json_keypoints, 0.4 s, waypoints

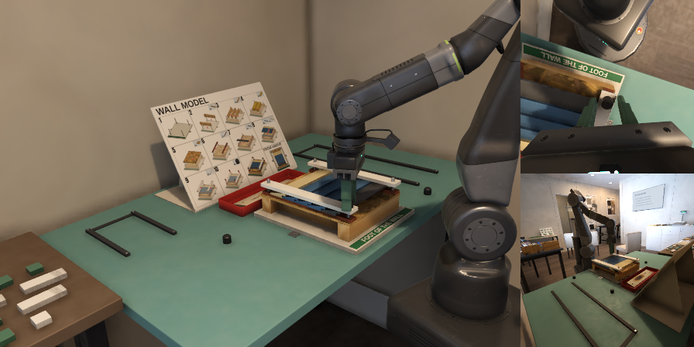R 277 138 92, 0 0 -100, -60 80 0, 37. Base. Camera -444 788 534, 80 -48 -36, -53 -85 -5
{"arm": {"points": [276.5, 138.2, 212.0, 293.8, 114.9, 92.1, 259.3, 160.7, 91.9]}, "base": [0.0, 0.0, 0.000]}

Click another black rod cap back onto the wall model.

{"arm": {"points": [276.4, 138.3, 220.8, 294.3, 113.9, 100.8, 258.4, 162.6, 100.8]}, "base": [0.0, 0.1, 0.000]}
